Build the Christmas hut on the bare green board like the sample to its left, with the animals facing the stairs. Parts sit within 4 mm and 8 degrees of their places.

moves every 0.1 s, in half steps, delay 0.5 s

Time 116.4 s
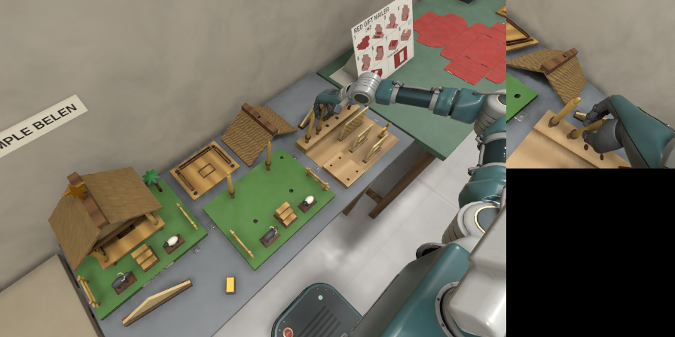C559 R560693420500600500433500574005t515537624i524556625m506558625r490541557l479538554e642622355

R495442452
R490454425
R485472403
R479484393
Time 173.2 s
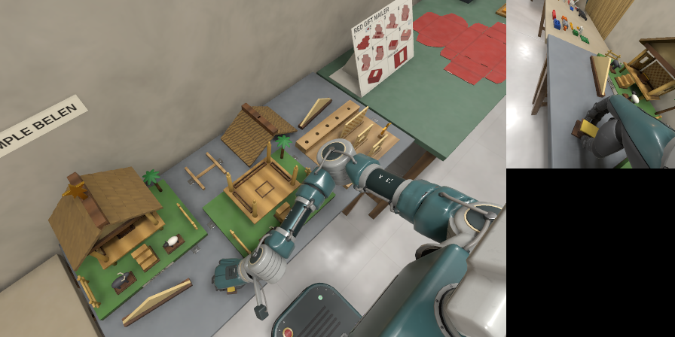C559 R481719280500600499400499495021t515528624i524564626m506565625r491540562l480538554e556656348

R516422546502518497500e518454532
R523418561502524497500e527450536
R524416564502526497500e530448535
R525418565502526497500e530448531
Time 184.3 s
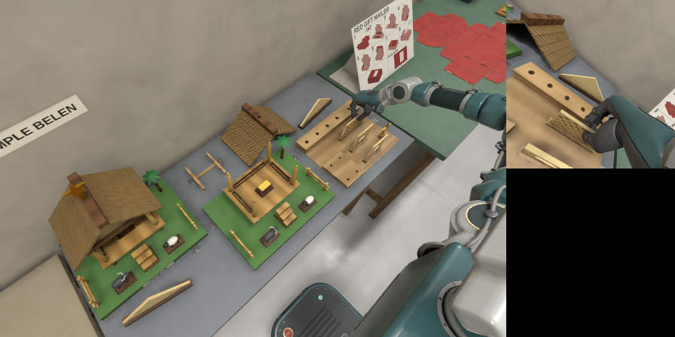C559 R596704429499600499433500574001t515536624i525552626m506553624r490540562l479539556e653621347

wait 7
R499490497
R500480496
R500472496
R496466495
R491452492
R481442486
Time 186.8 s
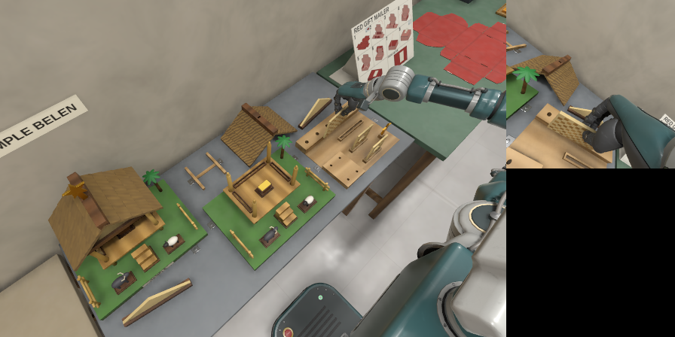C559 R570678412496600505434494575001t515537624i525552626m506554624r490540560l480538555e656617344

R409450441507500504500
R410454440507502504500
R409460439505502503500
R405470436505500503500
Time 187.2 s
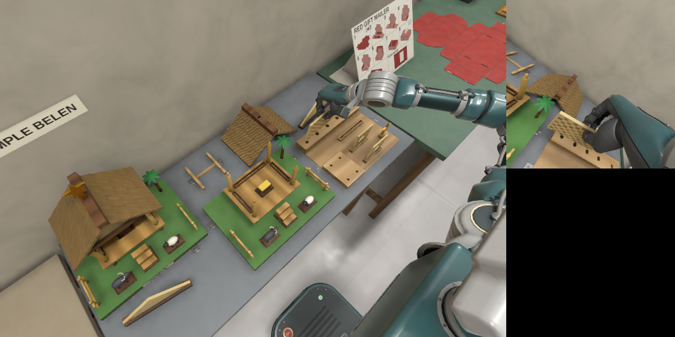C559 R552668399493599510435488575001t515537624i525552626m506554624r490540560l480538555e650619350

R404482435507500504500e399506538
R403492433507500504500
R405498434507502504500
R410506440507502504500
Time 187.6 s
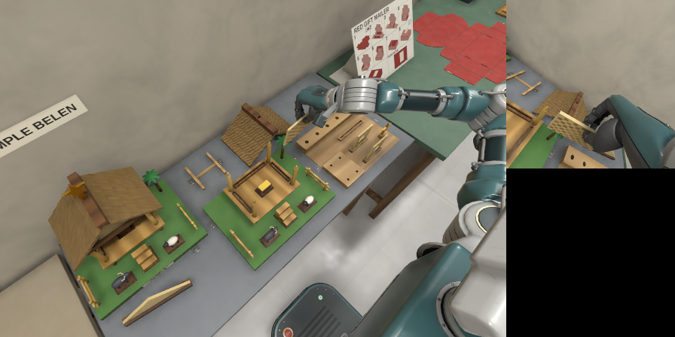C559 R533658387491599514436483575001t515537624i525552626m506554624r490540560l480538555e637621358

R431520452505500503500
R455538467503500502500
R480566483e483528497
R494586494
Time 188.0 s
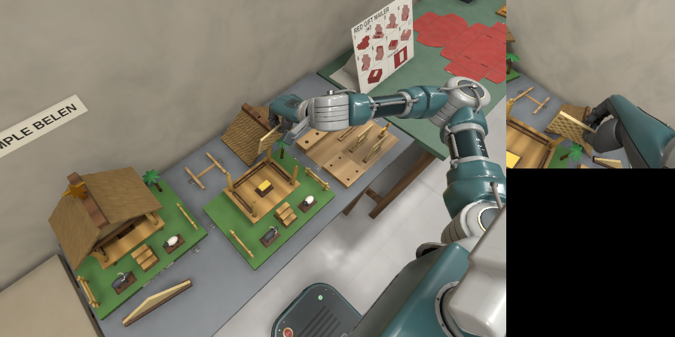C559 R513654374488598518437478574001t515537624i525552626m506554624r490540560l480538555e616623367

R501594498
R499586497
R499564497
R499538497
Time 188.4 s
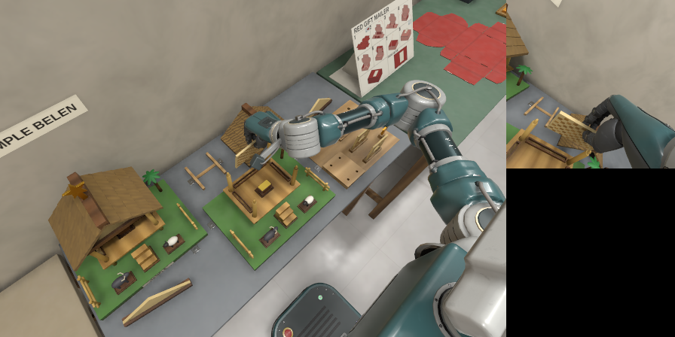C559 R498658364486597522438475574001t515537624i525552626m506554624r490540560l480538555e598628368

R500518496
hold
hold
hold
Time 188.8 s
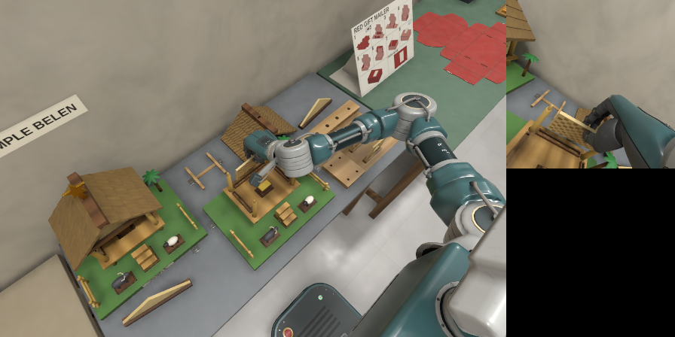C559 R498676364486597521438475574001t515537624i525552626m506554624r490540560l480538555e598636367

R499498497502500501500
R499500497502500504500
R501504498504502505500
R502504497504502505500
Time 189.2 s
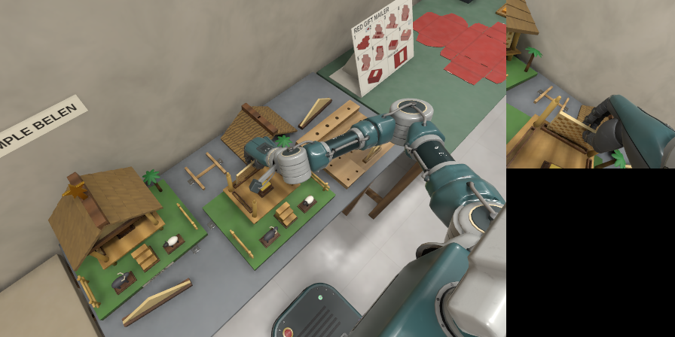C559 R498681364486597522438474574001t515537624i525552626m506554624r490540560l480538555e598639366

R501502498502502504500
R499502497e503496502
R499502497
R501502494502500501500
R503504492
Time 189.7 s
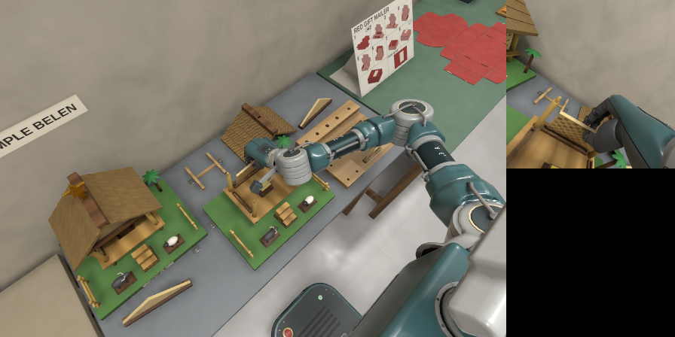C559 R498682364484596523439472574001t515537624i525552626m506554624r490540560l480538555e599640366

R504504490
R502504489
R497502489
R495502492497500501500
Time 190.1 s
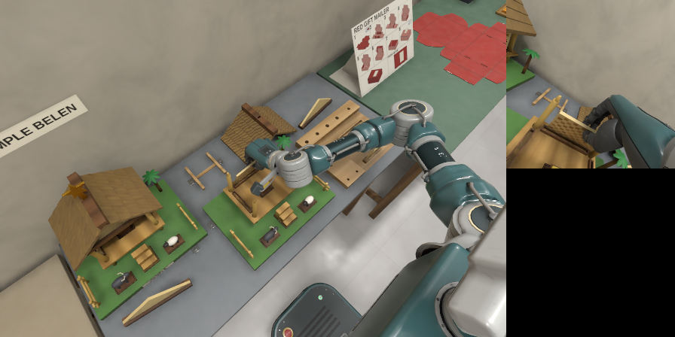C559 R498683364482596524440470574001t515537624i525552626m506554624r490540560l480538555e599640366

R498502499493500503500
R501504506492500502500
R499502509489500498500
R494500510488500493500
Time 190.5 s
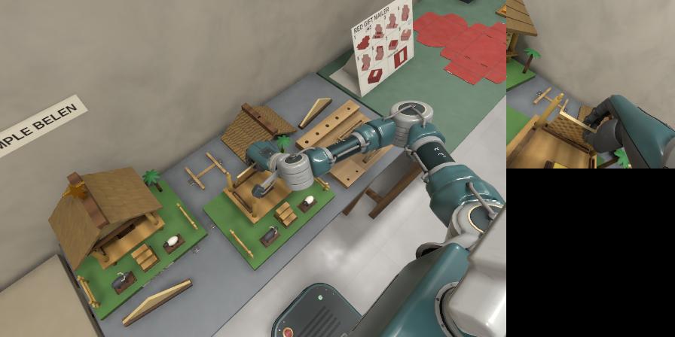C559 R498684363482595524440470574001t515537624i525552626m506554624r490540560l480538555e599640366

R492500509487500490500
R490500508489500491500
R490500508489500491500
R490500508489500491500
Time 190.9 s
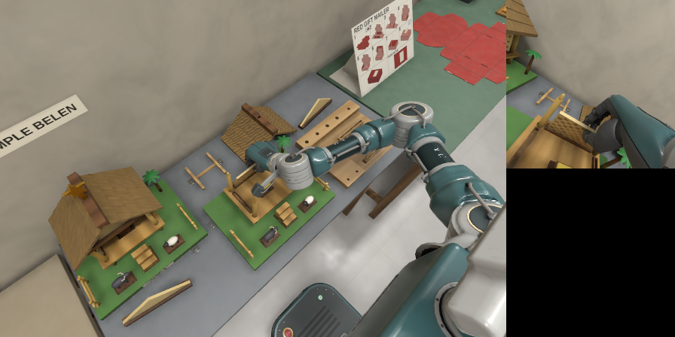C559 R498684363481596521441472575001t515537624i525552626m506554624r490540560l480538555e600641365

R493502507489500491500
R493502507491500492500
R491502506491500492500
R493502503494500494500
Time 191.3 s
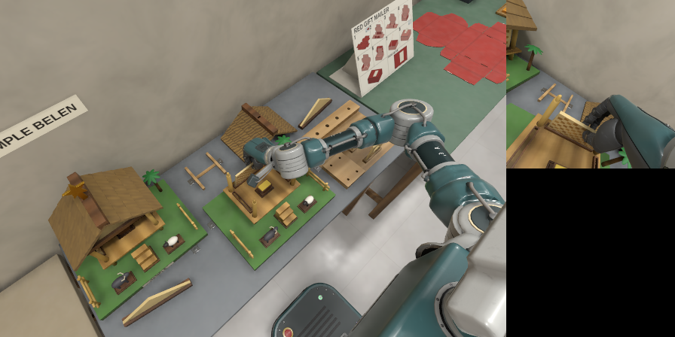C559 R497685365487598512439482577001t515537624i525552626m506554624r490540560l480538555e598639366

hold
hold
hold
R500500496
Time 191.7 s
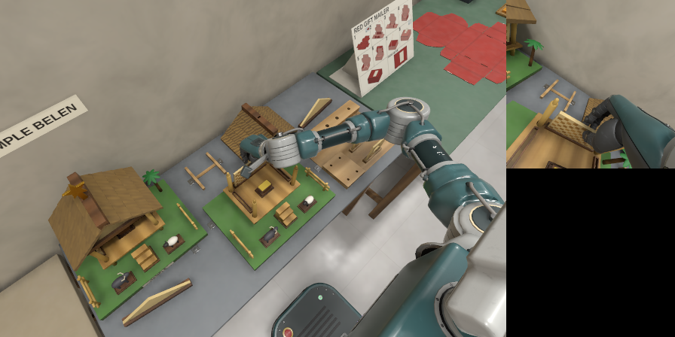C559 R495686367493600505438492578001t515537624i525552626m506554624r490540560l480538555e595638366

R500500496502500501500
hold
R499504497e502496501
hold
hold
